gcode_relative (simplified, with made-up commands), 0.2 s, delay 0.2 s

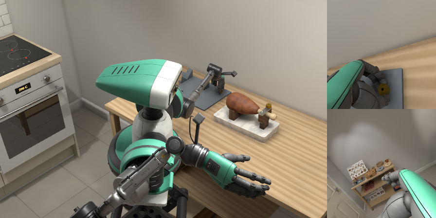R 347 -399 534, 88 28 -38, 34 -94 8, 96, tips 15 -12 123, 21 106 124, 4 106 125, -13 107 122, -28 104 102. L 302 820 25, 0 0 -100, -19 -98 0, 18, tips 15 -30 124, 24 -64 125, 6 -63 125, -9 -40 60, -21 -40 54. Base. Camera 213 -1267 1325, -10 82 -56, 100 7 -6

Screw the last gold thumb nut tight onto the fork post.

T2 G91 G1 X7.7 Y-17.1 Z30.7 A0.0 B0.0 C-0.5 S4.1
T2 M100 (thumb) -1.0 2.5 0.3
T2 M100 (index) 0.5 -1.9 0.0
T2 M100 (little) -0.3 -1.0 -1.3
